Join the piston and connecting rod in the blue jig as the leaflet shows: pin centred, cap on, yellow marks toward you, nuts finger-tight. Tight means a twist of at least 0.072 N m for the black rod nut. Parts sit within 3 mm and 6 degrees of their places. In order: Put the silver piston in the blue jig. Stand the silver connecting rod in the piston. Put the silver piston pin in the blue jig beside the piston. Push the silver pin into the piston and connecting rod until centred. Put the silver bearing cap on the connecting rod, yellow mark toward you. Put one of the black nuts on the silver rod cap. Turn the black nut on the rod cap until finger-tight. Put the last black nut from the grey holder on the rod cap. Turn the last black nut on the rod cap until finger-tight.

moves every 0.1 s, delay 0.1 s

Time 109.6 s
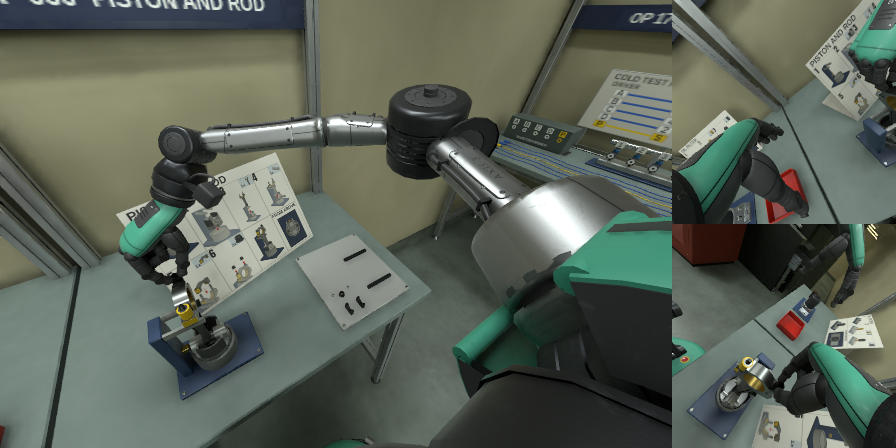C541 R432590318503600500419502441001t515536624i517558625m507545563r490543556l478542551e529531331 L391571274500600500554500416096t515512623i521394624m504394625r487393622l472396602e385540172

R500500499500546501500
R500500499500540501500
R500500499500537501500e488448476
R500500500500536500500t505517494e483454474
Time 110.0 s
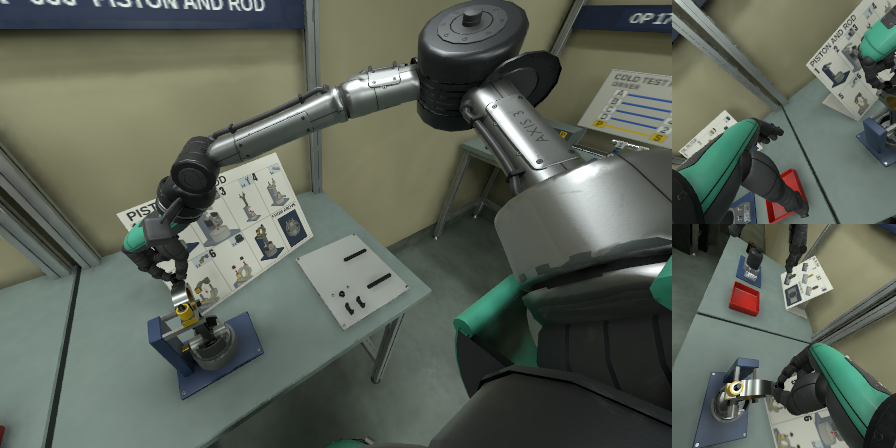C541 R432590318502600499400502498001t515536624i517558625m507545563r490543556l478542551e535514328 L391571274500600500554500416096t515512623i521394624m504394625r487393622l472396602e385541172

R501500500501536500500e486474483
R500500500501536500500e490497496
R500500500501542500500
R500500501501548500500
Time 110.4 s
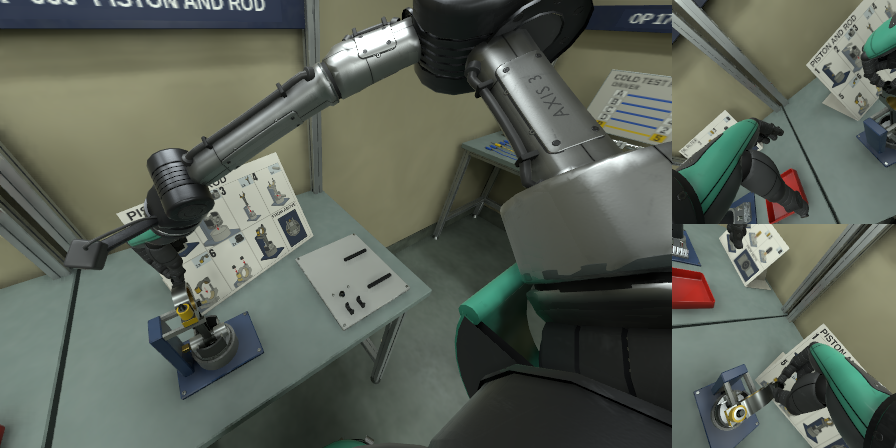C541 R432590318501600499411501546001t516536624i517558625m507545563r490543556l478542551e530502322 L391571274500600500554500416096t515512623i521394624m504394625r487393622l472396602e385541172

R499499500501552500500e466505490
R499499500501554500500e466526500
R500499500500554499500e464532500
R501500501500553499500
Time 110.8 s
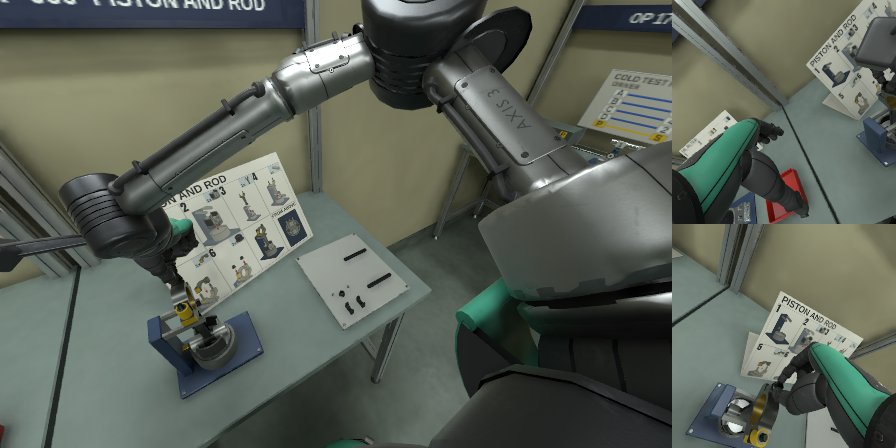C541 R432590318500600500464500593001t517536624i517558625m507545563r490543556l478542551e519506320 L391571274500600500554500416096t515512623i521394624m504394625r487393622l472396602e385541172

R501499500501543499500
R501499500501531499500
R500499500500518499500
R500499500500509499500
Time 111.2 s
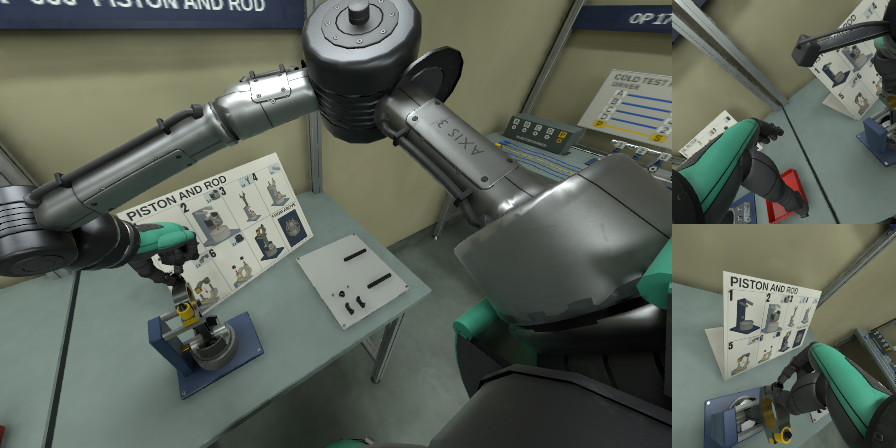C541 R433590319500600500516500599001t517535624i517558625m507545563r490543556l478542551e507513316 L391571274500600500554500416096t515512623i521394624m504394625r487393622l472396602e385541172

hold
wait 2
Rt501510497i501491497
R500499500500499500500t500501500i500499500
R500499500500494500500t500499500i500501500
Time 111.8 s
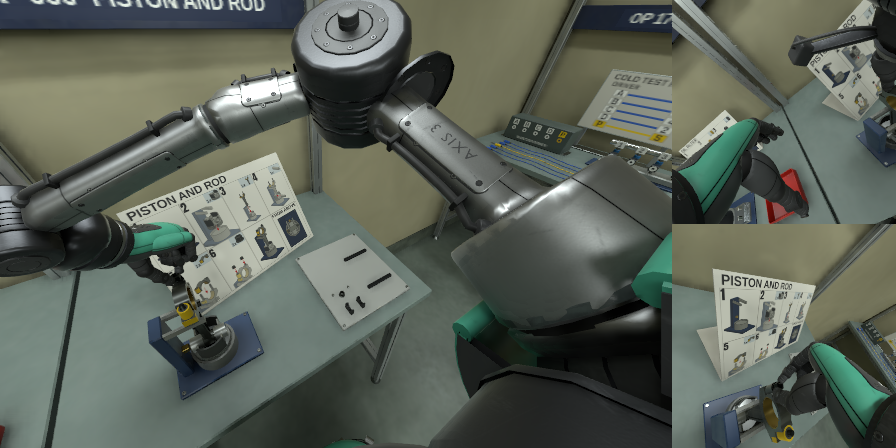C541 R433590318501600500521499598002t516535624i516558625m507545563r490543556l478542551e505514315 L391571274500600500554500416096t515512623i521394624m504394625r487393622l472396602e385541172

R500499500500486500500t500499500i500501500
R500499500500471500500t500498500i500502500e521493511
R500499500499457500500t501498500i500502500
R501500500499449500500t501496499i500504499e541493519
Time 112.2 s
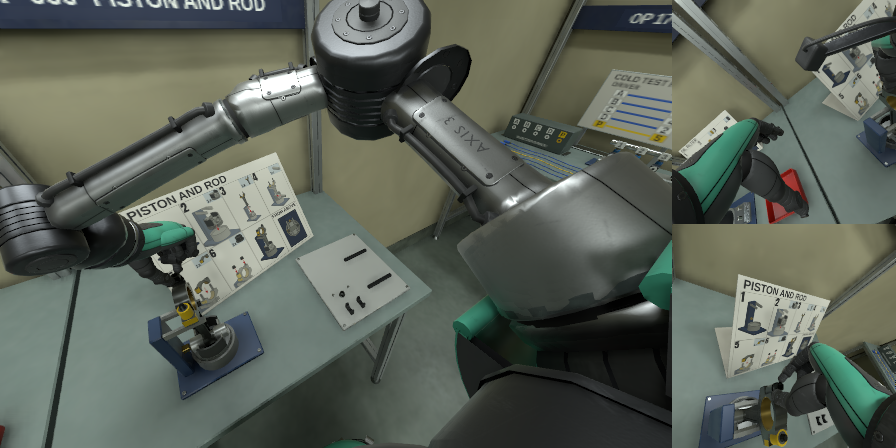C541 R432590318501600501493500600005t516533625i516561626m507545563r490543556l478542551e509513317 L391571274500600500554500416096t515512623i521394624m504394625r487393622l472396602e386541172

R501500500499447501500t500497500i500502500m500500502r500499501l500499501
R501500499499446501500t499498500i499502500r500498503e544502518
R500500499499447500500m500498507r500498506l501498505
R500500500500449500500t499500500m500499507l500500504
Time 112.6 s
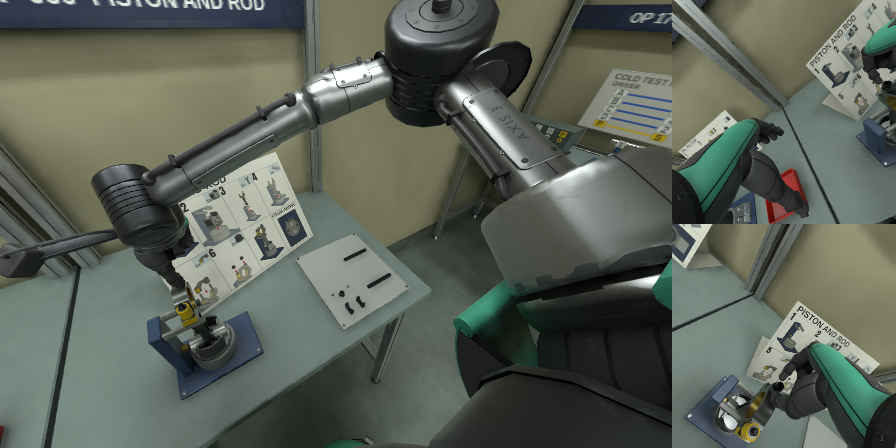C541 R432590318501600500428501569010t516529625i516564626m507545565r490541558l478541552e525512325 L391571274500600500554500416096t515512623i521394624m504394625r487393622l472396602e385541172

R500501500499452501500t499500500m500500504l500499503e527514511
R500500500499455501500m499501503r500500502l500500502
R500500500499457501500r500500502
R500500500499458500500m500500502r500500502l501500502e509539511
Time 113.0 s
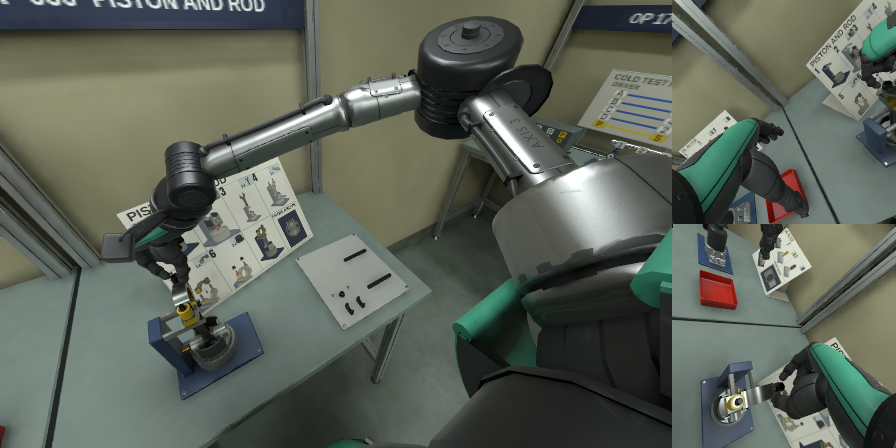C541 R432590318502600500401502511010t515529625i516564625m506544571r490540563l478540557e535516329 L391571274500600500554500416096t515512623i521394624m504394625r487393622l472396602e385541172

R500500501499456500500m500500502r500500502e501553510
R501501501499453500500r500500502
R501501501499450500500m500500502l500500501
R500500499499448500500
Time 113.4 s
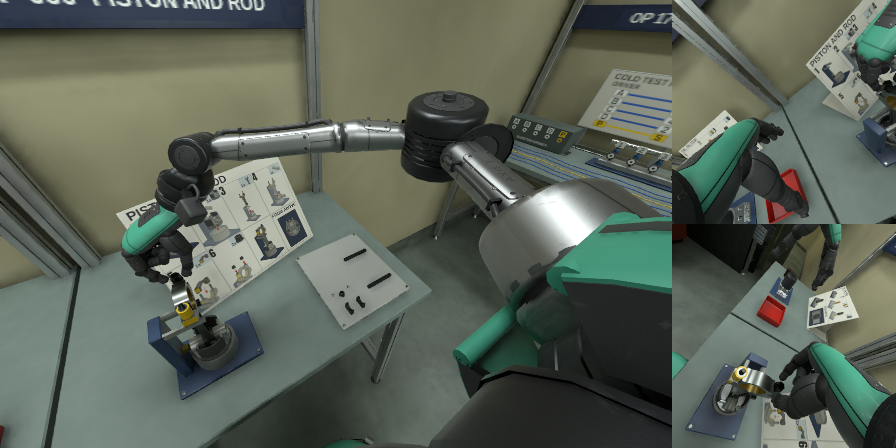C541 R432590318502600500413502451010t515529625i516564625m506544573r490540565l479540558e536533332 L391571274500600500554500416096t515512623i521394624m504394625r487393622l472396602e385541171

R500500498499447500500
R500500498499447499500e452508483
R500500499500457499500l501499501
R500500500500471499500
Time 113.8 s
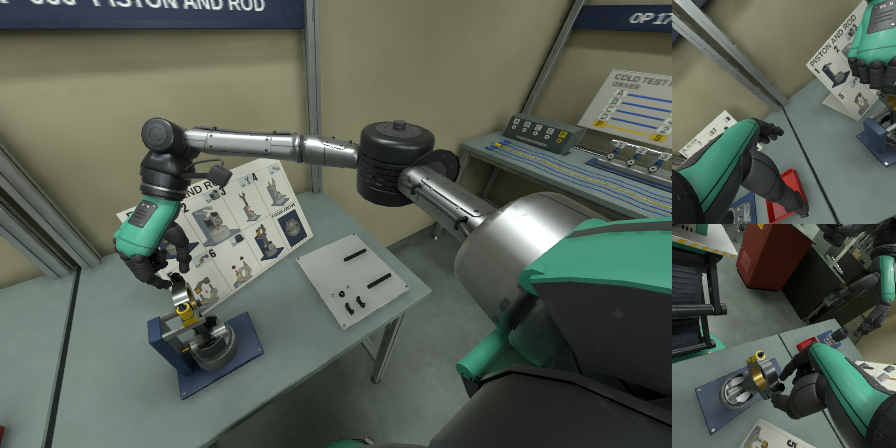C541 R433590318502600500466500406010t515529625i516564625m506544574r490540566l478540559e521541329 L391571274500600500554500416096t515512623i521394624m504394625r487393622l472396602e385541172

R500501500500484500500
R500500500500492500500
hold
hold
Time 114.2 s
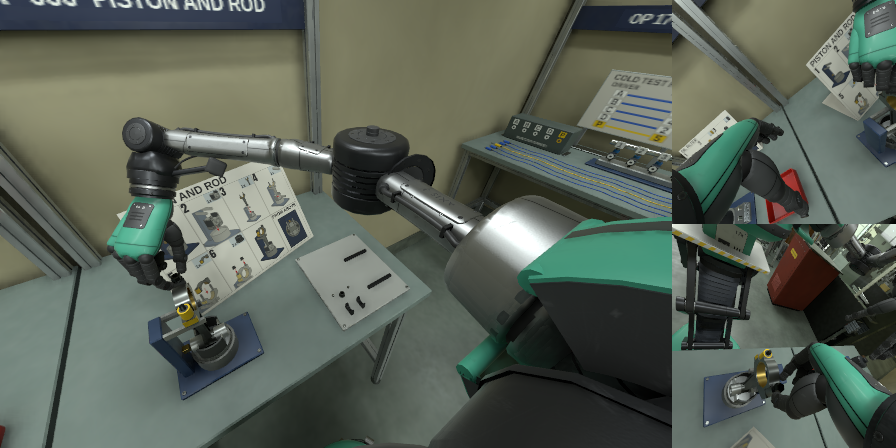C541 R432591318502600499487500401010t515529625i516564625m506544574r490540566l479539560e512542325 L391571274500600500554500416096t515512623i521394624m504394625r487393622l472396602e385541172

hold
Rt500506500i500495500
R500500500501501499500
Ri500495500
R500500500501503500500t500503500i501494500
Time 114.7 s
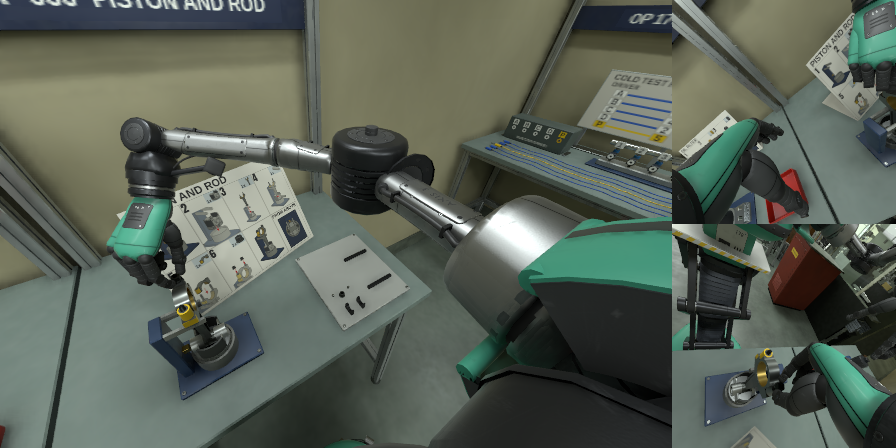C541 R432591318503600500486501401004t515533625i516560626m506544574r490540566l479539560e511542325 L391571274500600500554500416096t515512623i521394624m504394625r487393622l472396602e385541172

R500500500501510501500t500502499i500498499
R501500500500520500500t500508497i501493497m500500499r500500499l500500499
R501500501500536500500t501515495i502488495m500500497r500500497l500500497e536496516
R500500501500550501500t502519493i503484494l501500497
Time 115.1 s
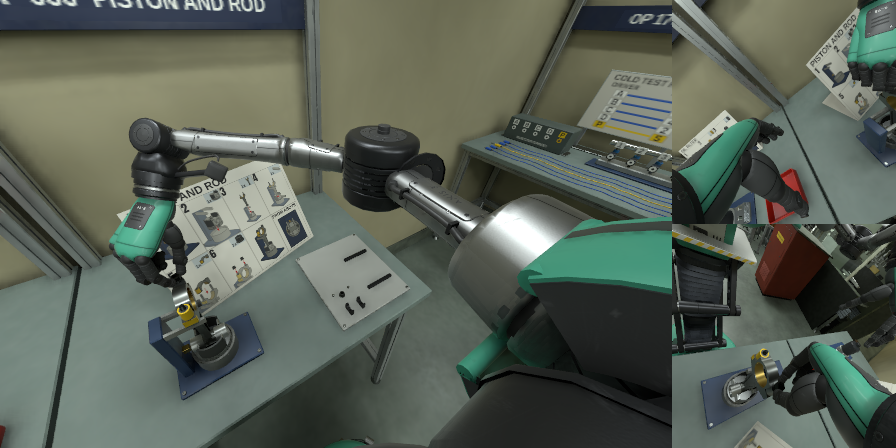C541 R433591318503600501468502405002t514534624i516558625m506544574r490540566l479539559e516542327 L391571274500600500554500416096t515512623i521394624m504394625r487393622l472396602e385541172

R501499501501556501500t503518494m500500497r500500497
R501498500501556501500m500500497r500500497l501501497e541477509
R500499500500551502500m500500497e531467504
R499499499500546502500m500500497r500500497l500500498 Le500498500
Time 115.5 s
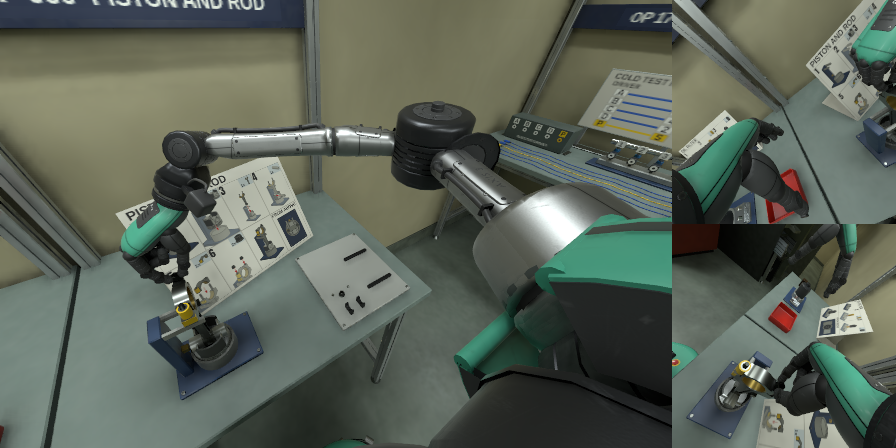C541 R432591318503600501412503453000t514536624i517558625m506544570r490540562l479539555e533537332 L391571274500600500554500416096t515512623i521394624m504394625r487393622l472396602e385541172

R500499500500543501500m500500497r500501497l500500498
R500498500500542501500e502472495
R500499500501542501500t504517494m500500497r500501497l500501498e495490497
R500498500501545501500
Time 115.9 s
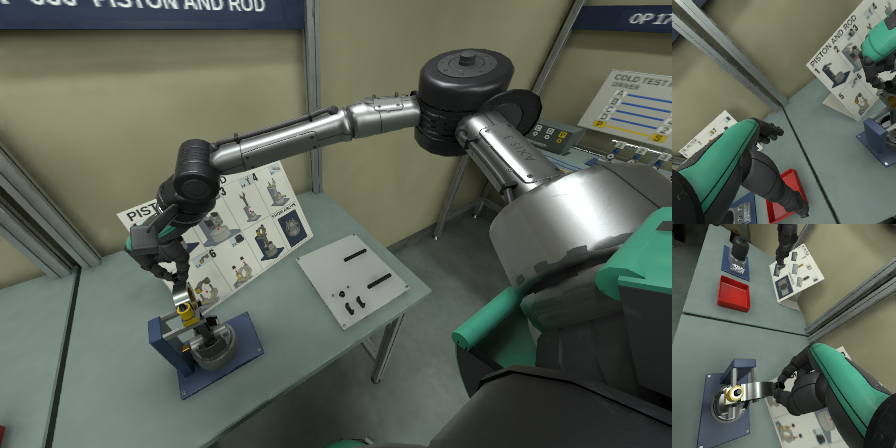C541 R433591318502600500401502511000t514536624i517558625m506544567r490541559l479540553e538523331 L391571274500600500554500416096t515512623i521394624m504394625r487393622l472396602e385540172

R500498500501550500500m500500497r500501498
R499499501501555500500m500501498l500501499
R499499500501558500500e457493487
R499499500501559500500t504517494r499501499l500501499
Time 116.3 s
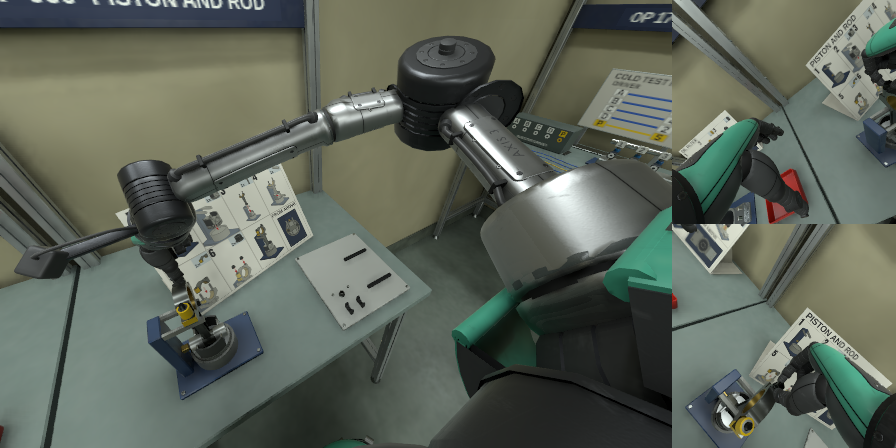C541 R432590318501600500431501572001t515535624i517558625m507545563r490542557l478541551e530520329 L391570274500600500554500416096t515512623i521394624m504394625r487393622l472396602e385541172

R500498500501559500500e450498479
R501498500501556500500
R501498500501543499500
R501498499500529499500
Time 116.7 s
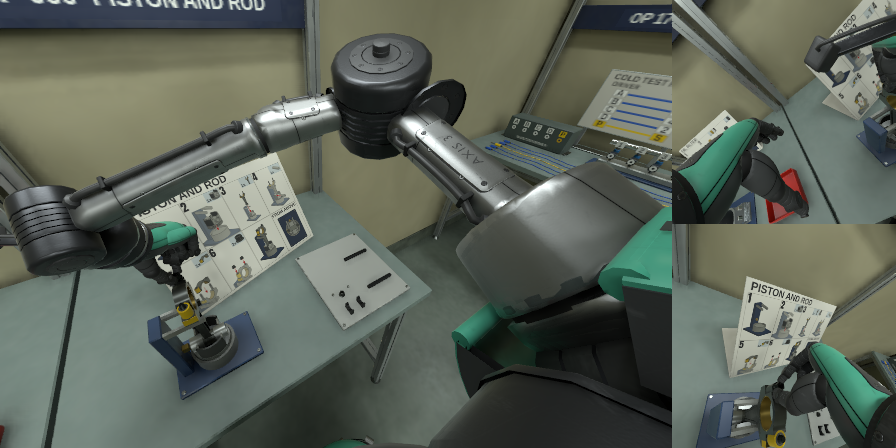C541 R433590319500600501501499600001t516535624i517558625m507545563r490543556l478542551e512520322 L391571274500600500554500416096t515512623i521394624m504394625r487393622l472396602e385541172

R501498500500515499500
R501498500500507499500
hold
hold
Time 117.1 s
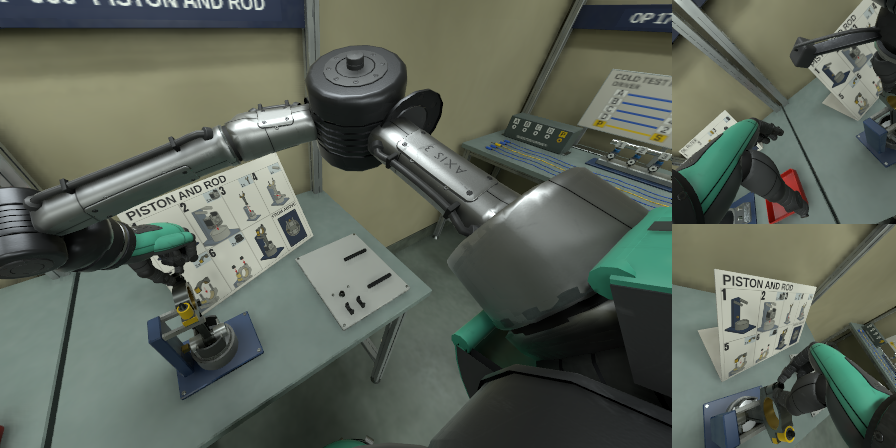C541 R433590318501600501520499598001t516535624i517558625m507545563r490543556l478542551e506522319 L391571274500600500554500416096t515512623i521394624m504394625r487393622l472396602e385541172

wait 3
R500497500
hold
hold
R500497500t503515495i501486495
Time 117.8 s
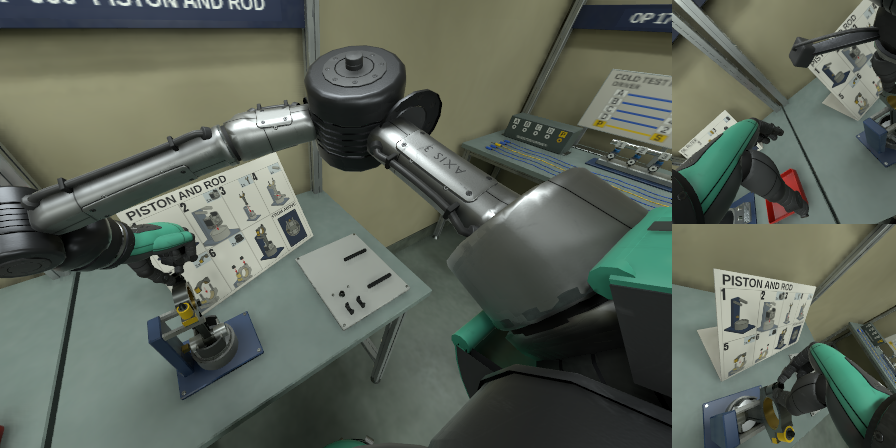C541 R433590318501600501520499598001t516535624i517558625m507545563r490543556l478542551e506522319 L391571274500600500554500416096t515512623i521394624m504394625r487393622l472396602e385541172

R500497500500499500500t502507498i501494498
R500497500500494500500t500499500i501500500
R500497500500487500500i501501500e509493504
R501498500500471500500t500499500i500502500
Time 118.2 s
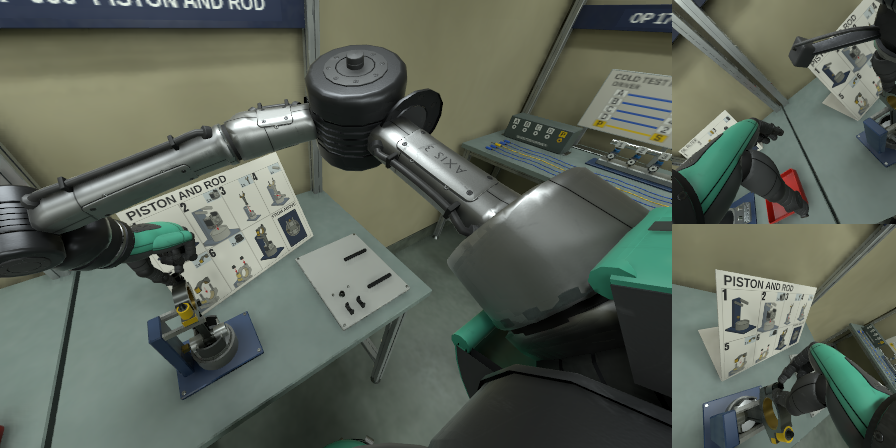C541 R433590318501600501517499599003t516534624i517559626m507545563r490543556l478542551e507522319 L391571274500600500554500416096t515512623i521394624m504394625r487393622l472396602e385541172

R501499500499457500500t500498500
R501501500499449500500t500496500i500504500e542495519
R501501500499447500500
R501501499500446500500i499502500m500499503r500499502l500499502e545502516
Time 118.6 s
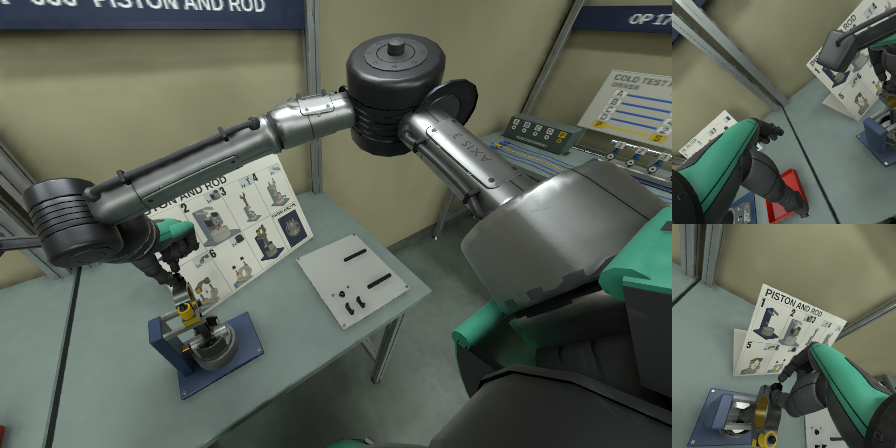C541 R432589319501600500467500594007t516532625i517561626m507545563r490543556l478542551e518519325 L391571274500600500554500416096t515512623i521394624m504394625r487393622l472396602e385541172

R500500499499446500500t500499500i499501500m500499506r500499504l500499503
R500500499499448500500t499500500m500499504r501497505l501497504
R501501500499450500500i499501500m500498505r500499506l501499505e527509507
R501501500499453500500t499500500m500498504r500500504
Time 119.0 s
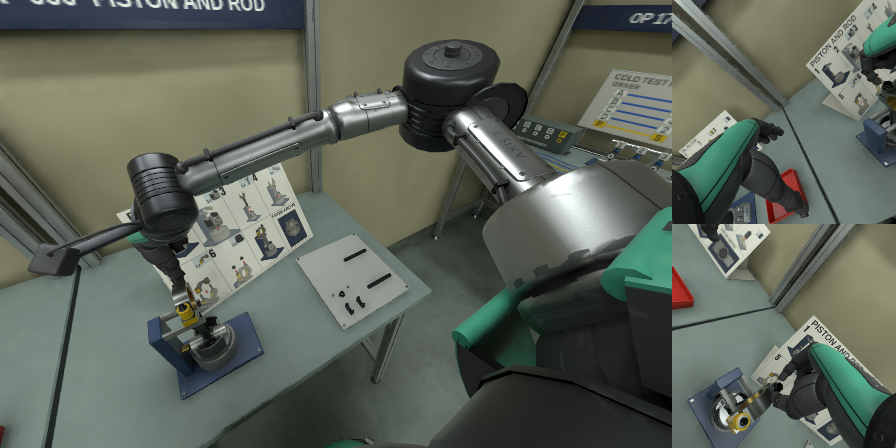C541 R432590318502600500412502547010t516530624i516564626m507544568r490541560l478540554e533521330 L391571274500600500554500416096t515512623i521394624m504394625r487393622l472396602e385541172

R500500500499456500500r500501503l500500503
R500500500499457500500m500500502r500500502
R500500500499455500500m500501502r500500502l500500502e494538504
R500501500498453500500
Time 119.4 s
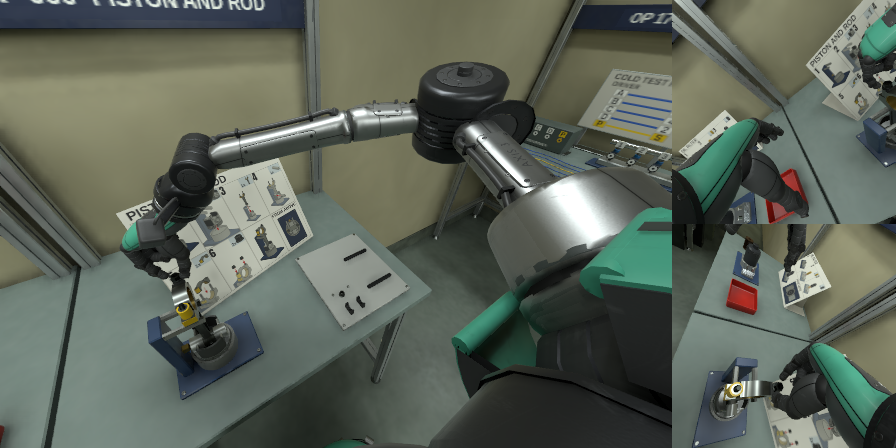C541 R432589318502600501401503487009t515530624i515565626m507542572r490541564l478539558e538527332 L391571274500600500554500416096t515512623i521394624m504394625r487393622l472396602e385541172

R501501500498451499500r500500501
R500501499499448500500m499501501
R500501499499447500500
R499501499499448500500
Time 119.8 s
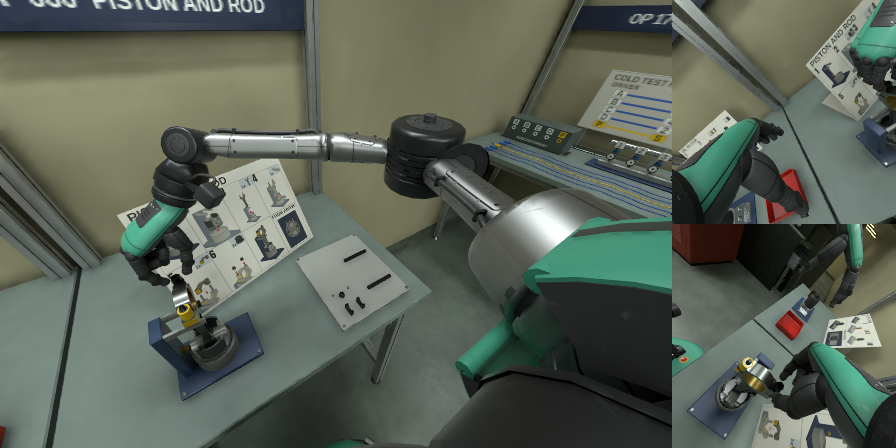C541 R433590318502600501431502428009t515530624i515565626m507543573r490541566l478539559e529541331 L391571274500600500554500416096t515512623i521394624m504394625r487393622l472396602e385541172

R500501499500459499500m500500501e459500484
R500500499500472499500
R501500500501485499500
R501499500501493500500
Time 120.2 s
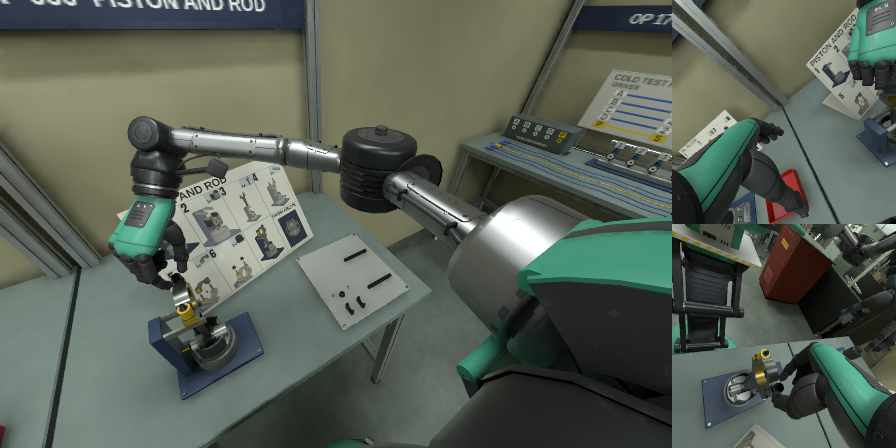C541 R433590318502600500481500402010t515530624i515565626m506543574r490540566l478539559e514542326 L391571274500600500554500416096t515512623i521394624m504394625r487393622l472396602e386541172

hold
hold
hold
hold
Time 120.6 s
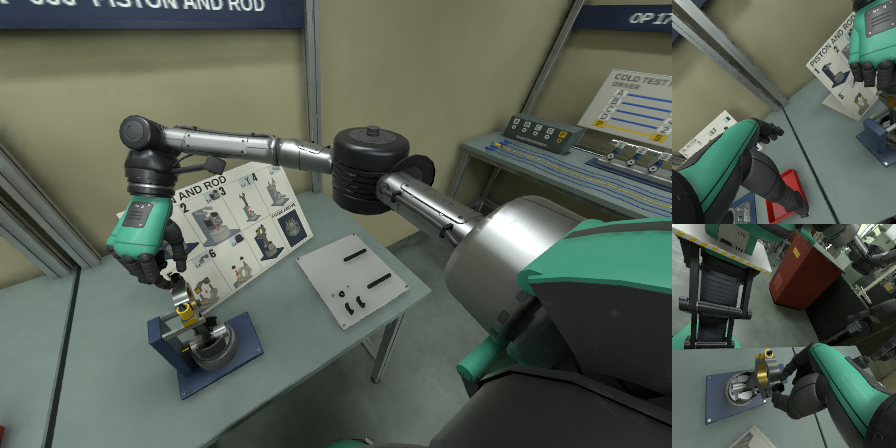C541 R433590318502600501487501401010t515530624i515565626m506543574r490540566l478539559e512542325 L391571274500600500554500416096t515512623i521394624m504394625r487393622l472396602e385541172

hold
hold
R500501500
hold
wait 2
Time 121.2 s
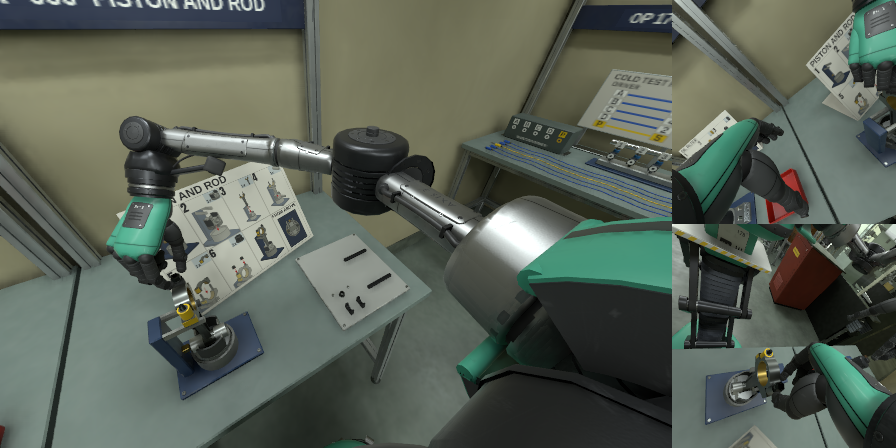C541 R433590318502600501487501401009t515530624i515565626m506543574r490540566l478539559e512542325 L391571274500600500554500416096t515512623i521394624m504394625r487393622l472396602e385541172

hold
R500500500t500505500i500494500
R499500500499501500500
R499501500499502500500t500505500i501494500
R500500500500504500500t500505500i501494500
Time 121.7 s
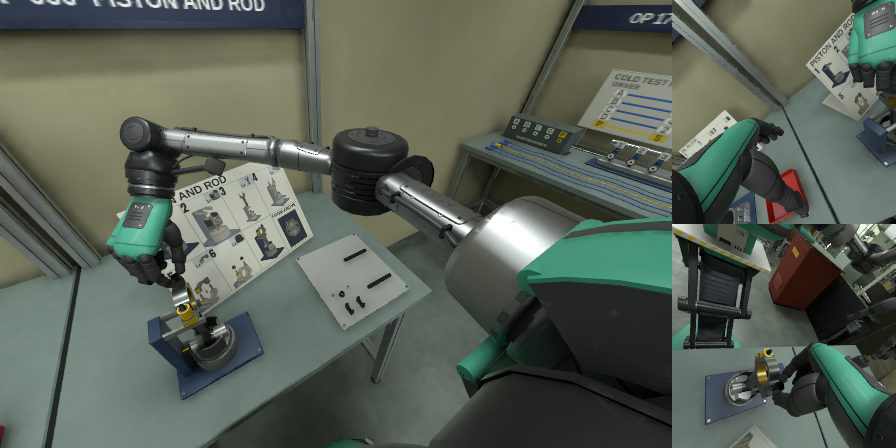C541 R432591318502600500486501401003t515533625i515560626m506543574r490540566l478539559e511542325 L391571274500600500554500416096t515512623i521394624m504394625r487393622l472396602e385541172

R501500500500511500500t500503499i500496499
R500500500500520500500t501509497i501491497m500500498r500500499l501500499
R500500501500536500500t502516494i503485494m500500497r500500497l501500497e535498515
R500500501501549500500t503518493i503484493m500500497
